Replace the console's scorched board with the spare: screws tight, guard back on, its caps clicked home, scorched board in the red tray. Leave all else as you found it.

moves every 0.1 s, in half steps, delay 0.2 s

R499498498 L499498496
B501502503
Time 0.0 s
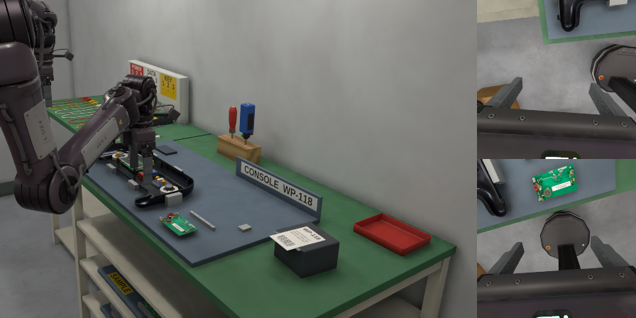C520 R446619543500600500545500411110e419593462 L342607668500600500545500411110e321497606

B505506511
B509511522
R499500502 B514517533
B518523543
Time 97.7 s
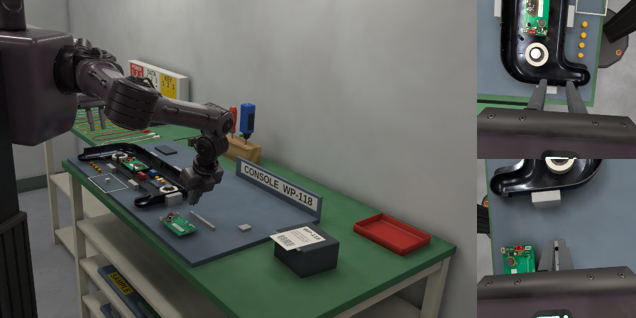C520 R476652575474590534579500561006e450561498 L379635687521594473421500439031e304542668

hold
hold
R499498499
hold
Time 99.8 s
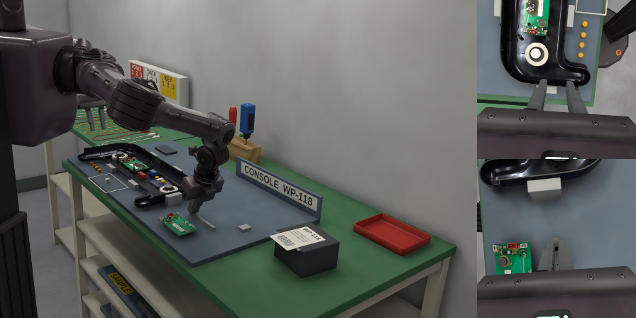C520 R476657575474591534579500561006e452562498 L379635687521594473421500439031e304543668

hold
R496496498
R496486498
R496476501
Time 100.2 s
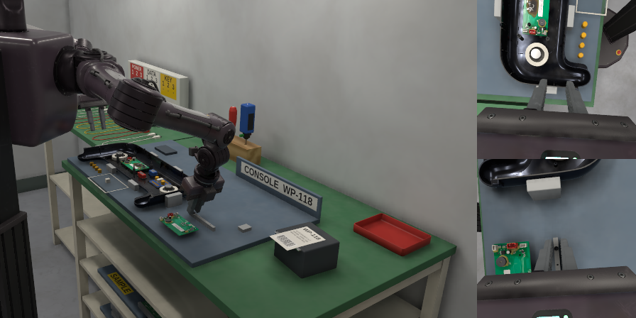C520 R476658575474591534579500561013e452562498 L379635687521594473421500439031e304543668

R485464519500498500500
R470458544500496500500e514508506
R451460574500492500500e532514520
R436468596500490500500e555518537
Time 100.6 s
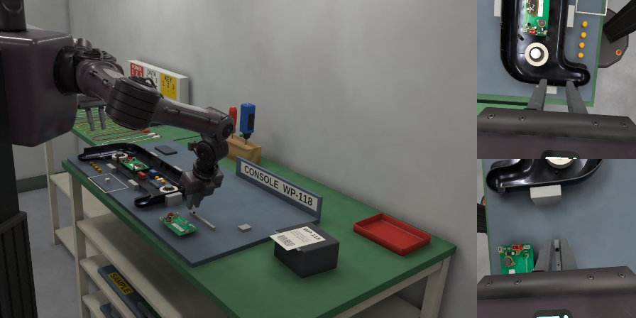C520 R475653576474591534579500561013e451561498 L379635687521594473421500439031e304543668

R430480607500490500500e575516556
R428490609500490500500e586512573
R426494608500490500500e592510595
R427496610503490500500
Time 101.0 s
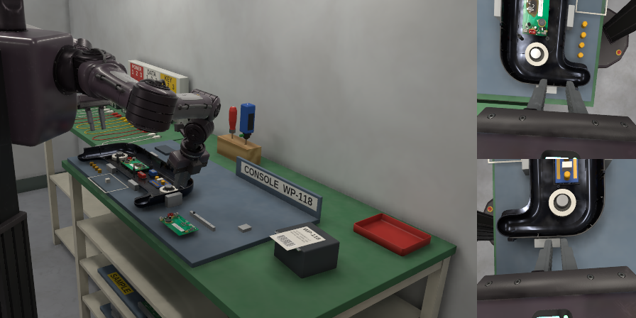C520 R462646596472591531575500566013e462564506 L379636688521594473421500439031e304543668

R427496610503490500500
R427496610500490500500
R428498609500490500500
R427498610500490500500
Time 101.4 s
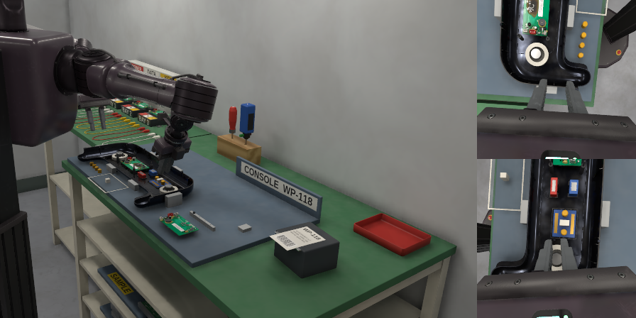C520 R446645621470591529569500572013e482564530 L379635687521594473421500439031e303542668

R427498610501490501500e508470669
R427498610503490500500
R428496609501490499500
R427500604500490500500
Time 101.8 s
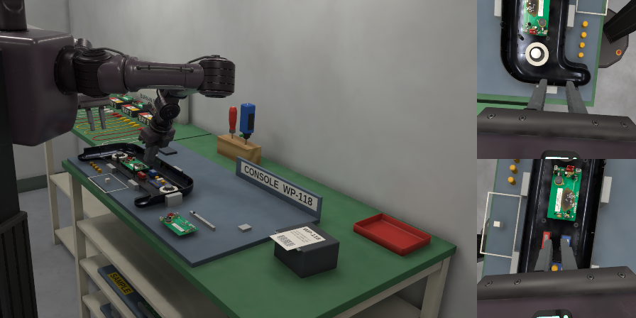C520 R431646646467591526563501577013e490558567 L379635688521594473421500439031e303542668

R438508589501492501500
R455520566501494501500e462504580
R476534536
R492542512
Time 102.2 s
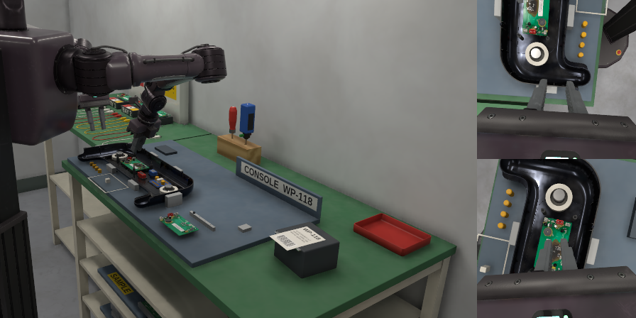C520 R416646669465591524557501582013e482556597 L379636688521594473421500439031e303542668

R500538500501500499500
R500526497
R500512497
hold
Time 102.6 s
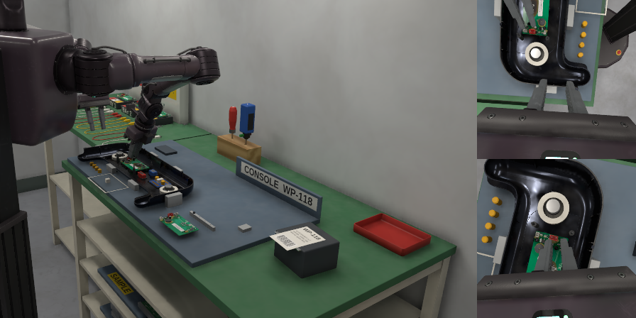C520 R412655674465591523556500583013e478559604 L379635688521594473421500439031e303542668

hold
R499498499
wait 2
R497498497
hold
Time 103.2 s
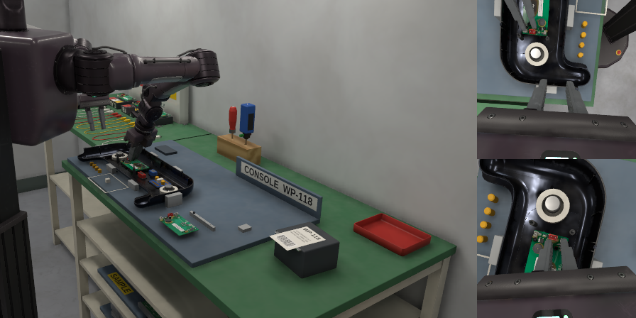C520 R413657674465591524556500583013e478560604 L379635688521594473421500439031e303542668

R497496497
hold
hold
hold
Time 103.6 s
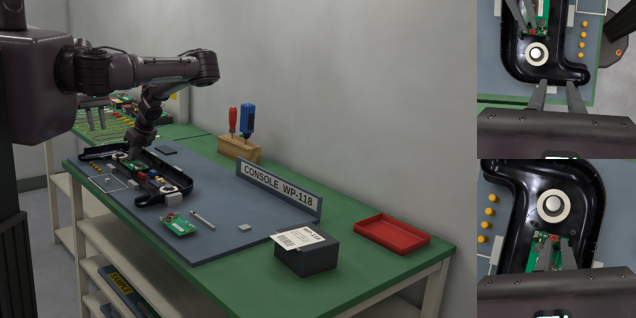C520 R412656674465591524556500583013e478560604 L379635688521594473421500439031e303542668

R499500499500500500487
hold
hold
hold
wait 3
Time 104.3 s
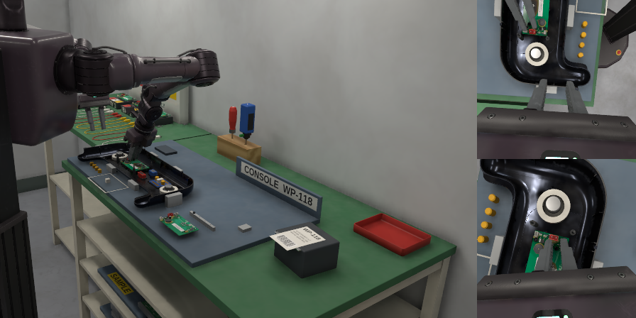C520 R412656674465591524556500583007e478560604 L379635688521594473421500439031e303542668

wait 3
R499486499
R499472496
R505454487
R515444472500502500500
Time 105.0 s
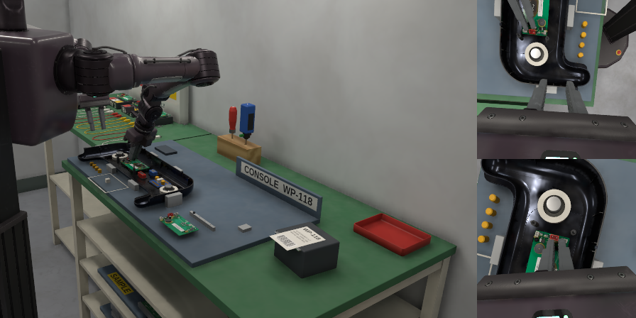C520 R412655674465591524556500583006e478560604 L379635688521594473421500439031e303542668

R538458438500506500500
R560482405500508500500e544494394
R570496387500510500500e541504370
R573500384500510500500e528512358
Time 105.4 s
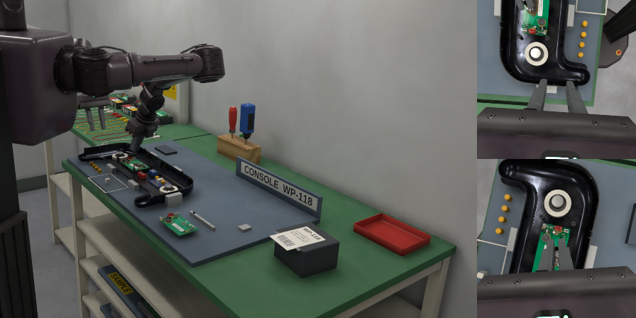C520 R417646667466591525558500581006e483556594 L379635688521594473421500439031e303542668

R572500386500508500500
R570500387499508501500
R569502386497510500500
R570500384499510499500e449532343
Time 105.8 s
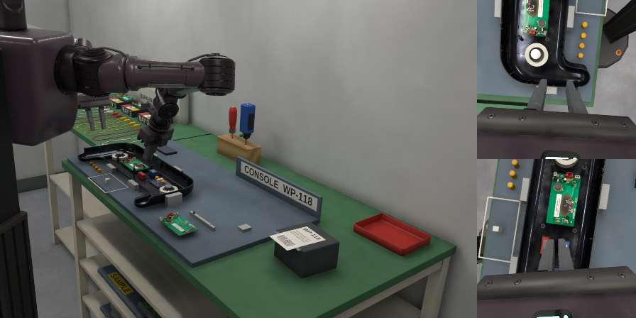C520 R433645642467590528564499577006e490558561 L380635687521594473421500439031e303542668

R572500386499510499500e430534352
R572500386500510500500
R573500384500510500500
R573502384497510500500
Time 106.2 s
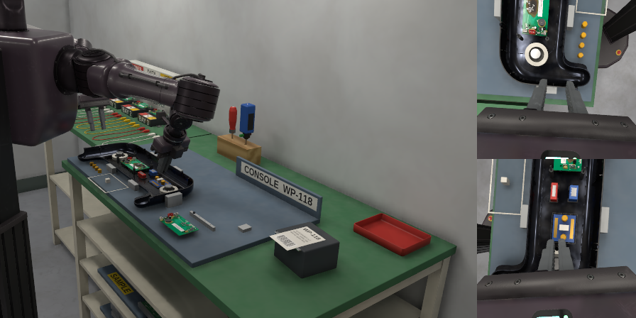C520 R449645617470590530570500572006e478566524 L379635687521594473421500439031e303542668

R572508386497508500500e425486436
R572514389499508499500e441466453
R567516396499510499500e458454468
R558518406499508499500e470472482
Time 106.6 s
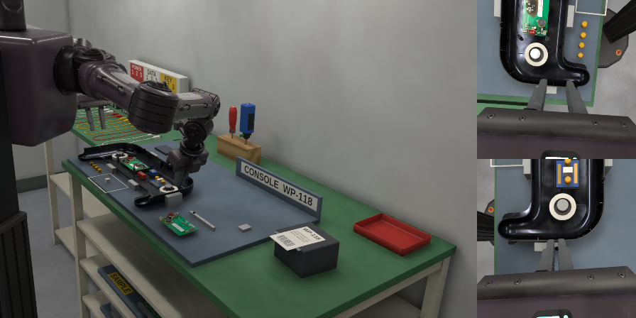C520 R465646592471590532575500566006e458565503 L379635687521594473421500439031e303543668

R544520430500506500500e485490489
R528520453500504500500
R514520477
R502520493
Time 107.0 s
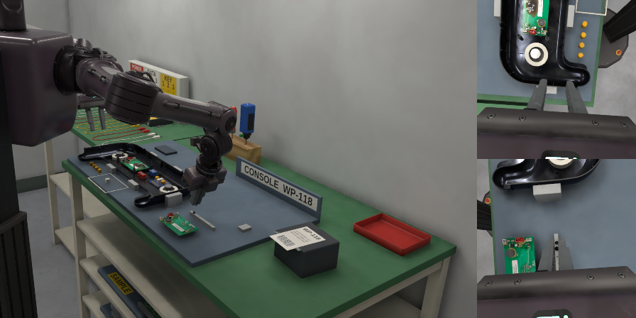C520 R478650572473590534579500562006e450558498 L379635687521594473421500439031e304543668

hold
R497502500
hold
hold
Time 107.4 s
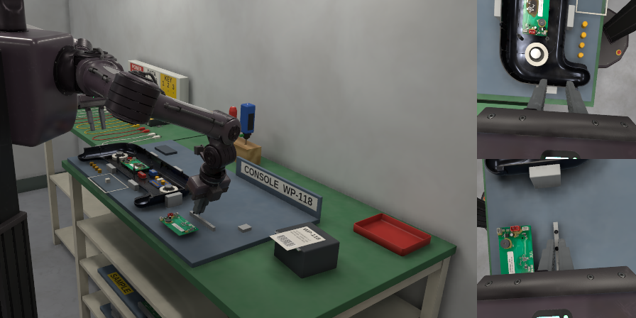C520 R480654569474590533579500561006e451558498 L379635688521594473421500439031e304543668

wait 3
R499504499
R499510499
R497512500
R497510500
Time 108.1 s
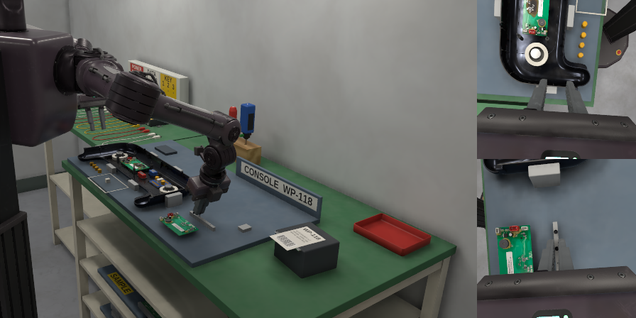C520 R480655569474591533579500561006e451558498 L379635687521594473421500439031e304543668

R499506499
hold
hold
R499500499500502500510
R499500499500502500507
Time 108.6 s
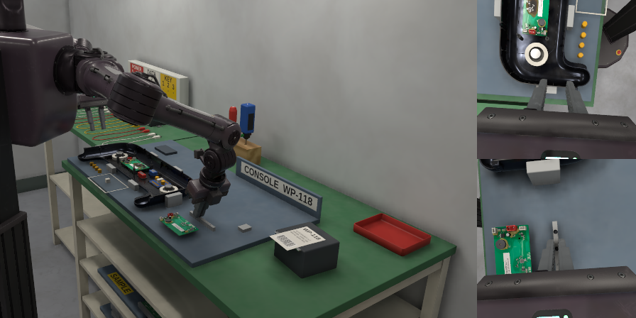C520 R480657569474590534579500561006e452559498 L379635687521594473421500439031e304542668

hold
hold
hold
R496498498
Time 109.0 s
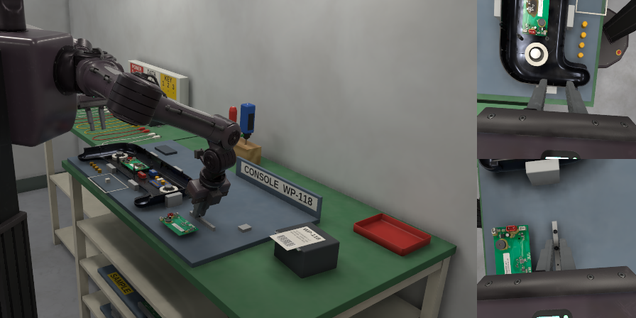C520 R480657569474590534579500561010e452559498 L379635687521594473421500439031e304543668

R496492498
R496482498
R491472508
R479464525
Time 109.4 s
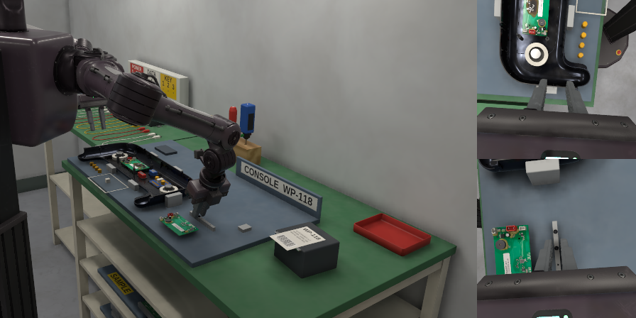C520 R480657569474591534579500561013e452559498 L379635687521594473421500439031e304543668

R459462551e500510503
R438466578e514522506
R426474594e533522519
R423480600e551520532
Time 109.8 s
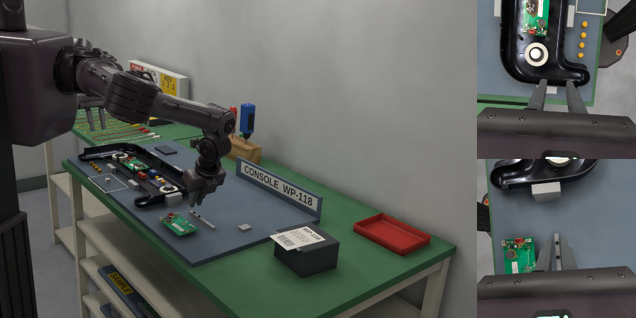C520 R476650575474591534580500561013e450559498 L379635687521594473421500439031e304542668

R423486600e563524545
R422492598
R422496598
R422498598
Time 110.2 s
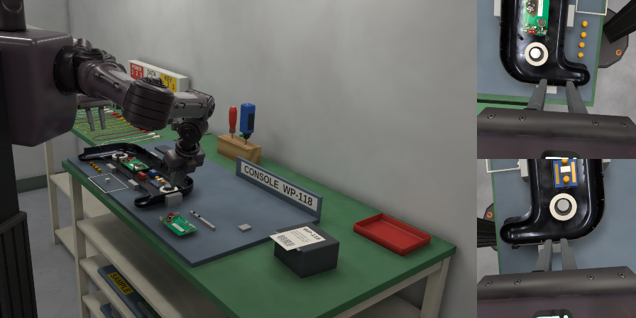C520 R459646597474591533579500561013e460564504 L379635688521594473421500439031e304542668

R422498601
R422498601
R422498601
R420498600
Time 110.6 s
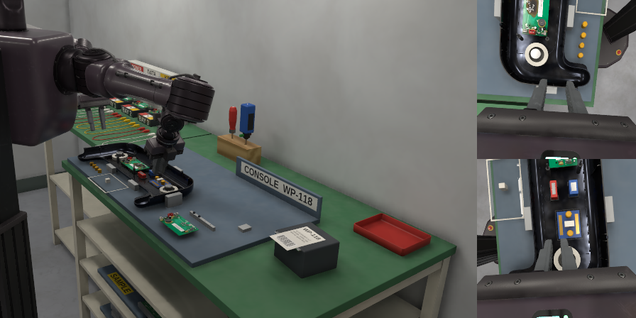C520 R442645620474591533579500561013e480563527 L379635687521594473421500439031e304542668

R422498598e514474679
R422498598e492476672
R423496600e471480661
R422498598
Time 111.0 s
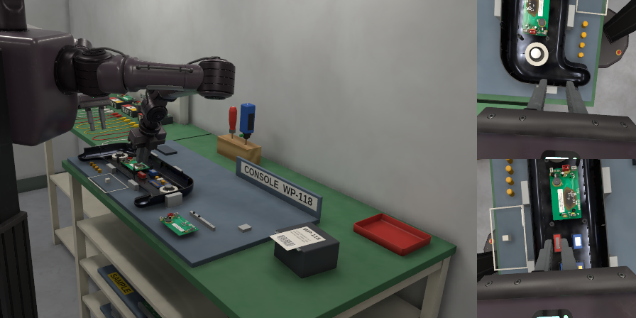C520 R425646642474591533579500561013e490558566 L379635688521594473421500439031e303542668

R431504587
R446516565
R466530539
R485540516
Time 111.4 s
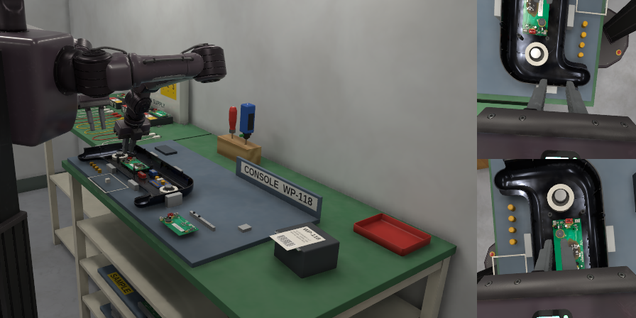C520 R409646664474591533580500561013e482556598 L379635688521594473421500439031e303542668

R497540503
R500530497
R500516497
hold
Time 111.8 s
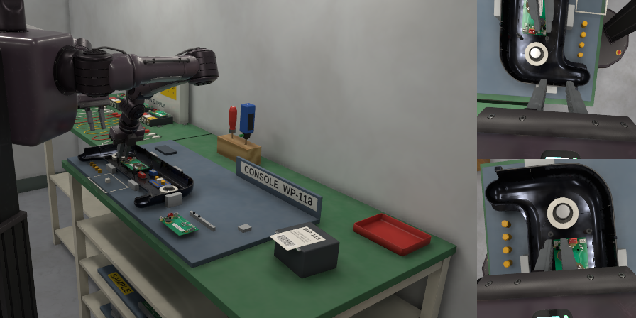C520 R404654670474591534580500561013e477560606 L379635688521594473421500439031e303542668

R499500499
hold
hold
R499498496500498500487
hold
